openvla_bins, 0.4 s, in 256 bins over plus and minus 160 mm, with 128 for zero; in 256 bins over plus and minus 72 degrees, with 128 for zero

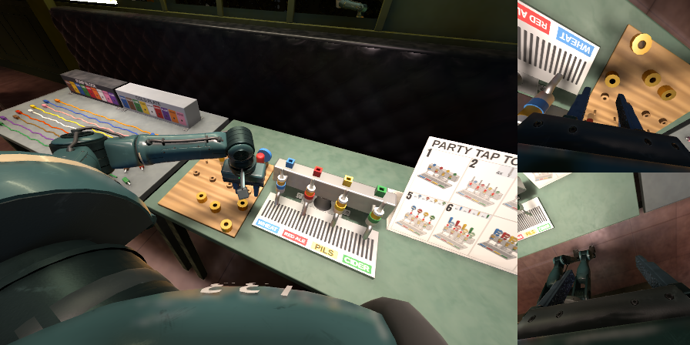R 460 168 118, 0 71 71, 85 37 -37, 110. L -36 56 633, 3 58 82, -98 -13 13, 47. Base. Head 32 45. Camera 587, 0 -71 -71

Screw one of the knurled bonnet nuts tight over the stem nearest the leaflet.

128 128 128 128 128 128 255 116 143 147 114 123 126 108 128 128 128 128 128
